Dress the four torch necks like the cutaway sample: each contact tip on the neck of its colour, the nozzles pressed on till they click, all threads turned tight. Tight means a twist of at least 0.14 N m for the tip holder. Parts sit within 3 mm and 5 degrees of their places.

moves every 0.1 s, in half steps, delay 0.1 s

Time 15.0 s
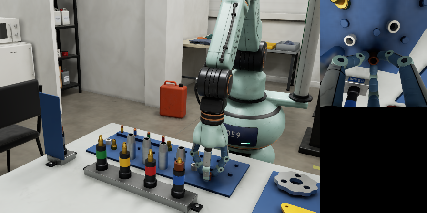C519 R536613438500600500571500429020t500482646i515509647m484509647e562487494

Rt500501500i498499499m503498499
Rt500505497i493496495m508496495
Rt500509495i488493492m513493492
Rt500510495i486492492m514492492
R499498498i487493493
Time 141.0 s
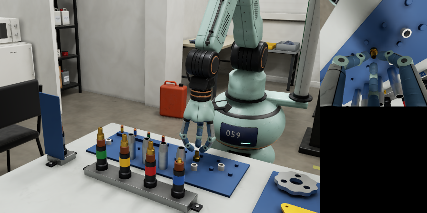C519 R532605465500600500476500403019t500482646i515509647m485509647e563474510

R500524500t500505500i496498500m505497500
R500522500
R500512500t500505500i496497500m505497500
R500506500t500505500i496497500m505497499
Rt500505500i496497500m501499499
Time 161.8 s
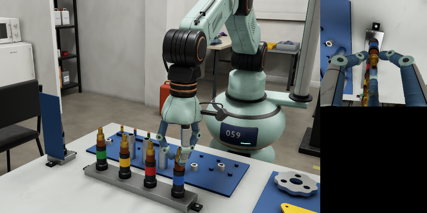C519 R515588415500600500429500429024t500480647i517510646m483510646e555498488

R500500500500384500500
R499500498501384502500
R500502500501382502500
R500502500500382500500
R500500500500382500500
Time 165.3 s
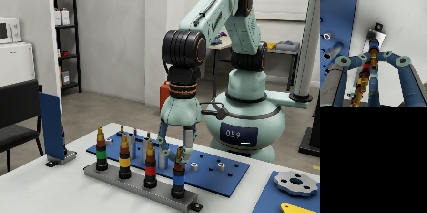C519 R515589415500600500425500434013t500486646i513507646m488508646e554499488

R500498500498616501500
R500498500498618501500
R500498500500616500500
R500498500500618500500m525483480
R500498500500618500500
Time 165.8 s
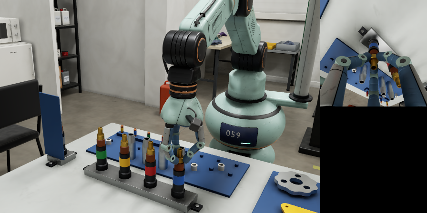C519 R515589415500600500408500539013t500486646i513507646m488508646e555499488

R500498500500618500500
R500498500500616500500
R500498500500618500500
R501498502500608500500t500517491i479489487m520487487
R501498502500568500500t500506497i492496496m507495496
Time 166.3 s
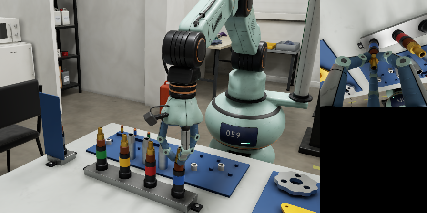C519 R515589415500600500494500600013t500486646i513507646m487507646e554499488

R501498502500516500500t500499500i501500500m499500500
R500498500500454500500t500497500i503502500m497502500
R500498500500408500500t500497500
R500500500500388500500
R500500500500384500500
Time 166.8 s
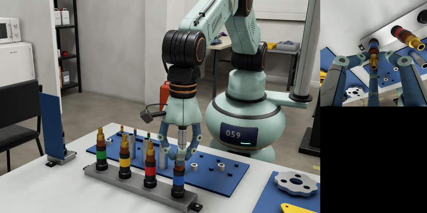C519 R515588415500600500489500599019t500483647i515509646m485509646e554499488

R500500500500386500500t500499500i501500500m499500500
R500500500500386500500t500499500
R500500500500386500500t500499500m499501501
R500500500500386500500t500499500i501500501
R500500500500388500500
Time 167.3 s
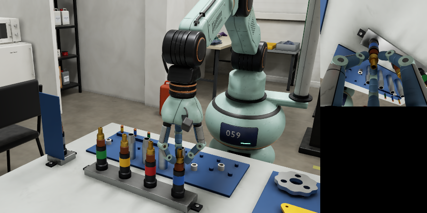C519 R515588415500600500407500536022t500481647i516509646m484509646e554499488

R500500500500386500500
R500500500500386500500
R500500500500386500500
R500500500500386500500
R500500500500386500500
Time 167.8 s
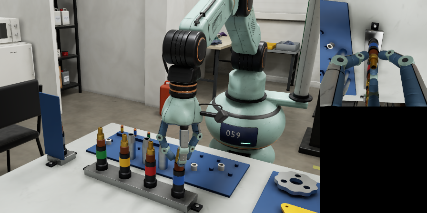C519 R515588415500600500425500434023t500480647i517510647m483510647e555499488

R500500500500386500500
R500500500500386500500
R500500500500388500500
R500500500500388500500t500505500i495497500m505497500
R500500500500384500500
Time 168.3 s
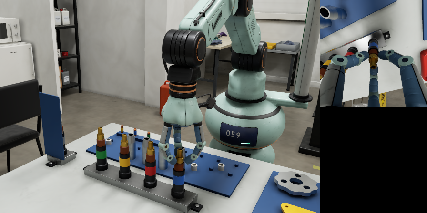C519 R515588415500600500522500403023t500480647i517510647m483510647e554499488

R500500500501394502500t500505500i495497500m505497500
R500500500501434502500t500501499i498499499m502499499
R500502500500476500500t500509496i488493493m512493493
Rt500518490i478486484m523488484
Rt500523486i472483478m529484478
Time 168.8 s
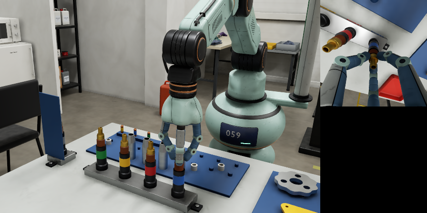C519 R515589415500600500582500443015t500484647i513508647m486507647e554499488

R500498500500508500500m528485479
R500498500500542500500i473483480
R500498500500578500500t500521488
R500498500500596500500m527484480
R500498500500598500500
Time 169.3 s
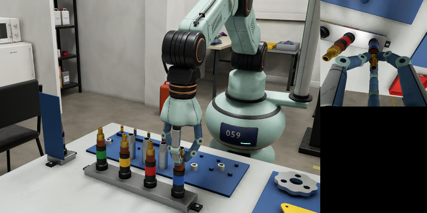C519 R515589415500600500561500421013t500486646i513507646m488508646e554499488

R501498502500596500500
R501498502500596500500
R501498502500598500500i472485479m526484480
R500498500500598500500
R500498500500598500500
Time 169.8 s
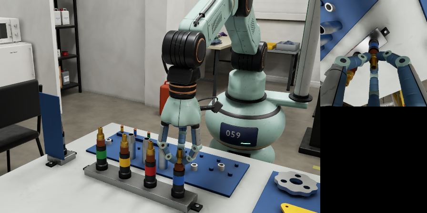C519 R515589415500600500473500404013t500486646i513506646m489508646e554499488

R500498500500598500500
R502498499500598500500
R502498499500598500500
R500498500500596500500
R500498500500598500500
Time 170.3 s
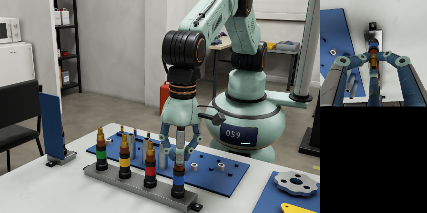C519 R515589415500600500406500465013t500486646i513507646m488508646e554499488

R500498500498598501500
R500498500498592501500
R500498500500568500500
R500498500500542500500i471486479m525482481
R500498500500528500500
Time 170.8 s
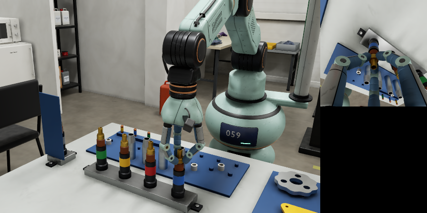C519 R515589415500600500411500546013t500486646i514506646m489509646e554499488

R500498500500526500500
R500498500500526500500
R500498500500526500500
R499498498500520500500i469488479m523481481
R499498498500512500500
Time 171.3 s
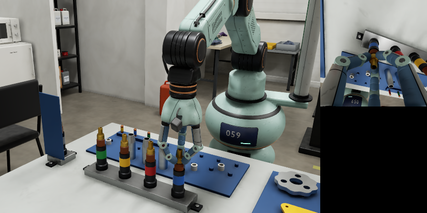C519 R515589415500600500426500567013t500486646i514505646m490509646e555499488

R499498498500510500500
R499498498500510500500i469490479m522480481
R500498500500508500500
R500498500500508500500
R499498498500510500500i468490479m522478481
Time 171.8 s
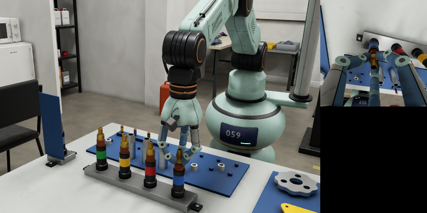C519 R515589415500600500433500574013t500486646i514505646m490509646e555499488

R499498498500510500500
R500498500500510500500
R500498500500510500500t501521488i468492479m522477480
R501498502500508500500
R501498502500510500500
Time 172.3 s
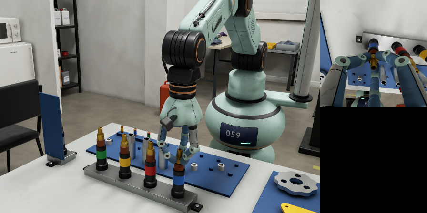C519 R515589415500600500439500580012t500486646i513504646m489510646e554499488

R501498502500518500500t501521487i469493479m522475479
R501498502500524500500
R501498502500526500500
R503498500500526500500t501521488i468495480m521474479
R503498500500520500500
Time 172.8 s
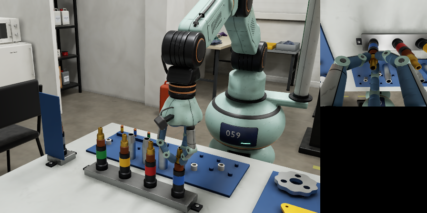C519 R515589415500600500454500589012t500486646i513504646m489510646e554499488

R500500500500496500500t501521488m520472479
Rt501522487i472489480
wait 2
Rt501522487i474488481m521472478
Rt501518490i479490486m519477482
Rt500507497i491496496m508492495
Rt500499500i500501500m499501500
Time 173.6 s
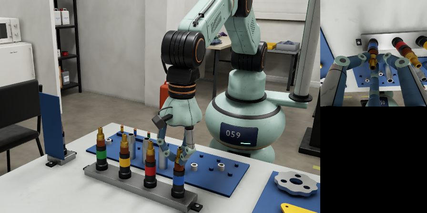C519 R514589415500600500456500590012t500485646i509509645m489509646e554499488

Rt500497500i502502500m497501500
Rt500496500i503502500m496501500
hold
Rt500499500
Ri502501500m498500500
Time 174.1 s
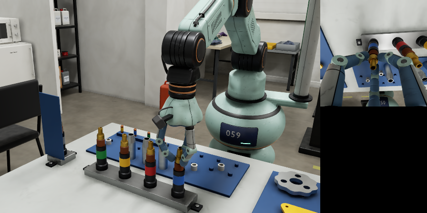C519 R515589415500600500456500590021t500480646i513511646m485512647e554499488

R500498500t500499500i503500500m498500500
R500486500i504500500m498499500
R501472502m498499500
R504458505500488500500
R510452512500472500500
R528472531500462500500
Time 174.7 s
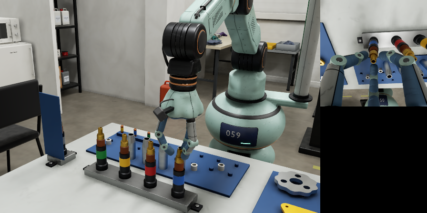C519 R515583415500600500453500588025t500479646i517511646m482511647e555497489

R548504551500456500500
R558528564500452500500
R559540565500452500500
R559550565502450499500
R558552564502448499500
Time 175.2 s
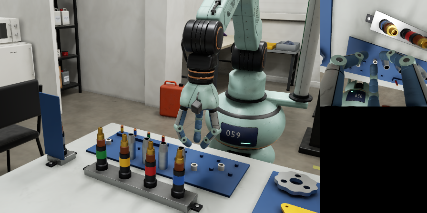C519 R527585429500600499421500562026t500479646i517511646m482511647e563483499

R558556564502448499500
R555558564500450500500
R551560556500452500500
R546558550502456499500
R533548537502460499500
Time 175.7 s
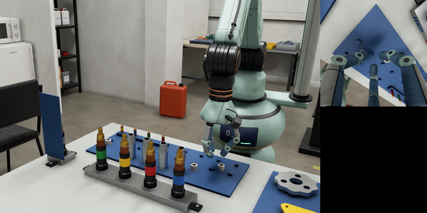C519 R543601446500600499402500517026t500479646i517511646m482511647e568477504

R519532520500466500500
R509518511500478500500
hold
hold
hold
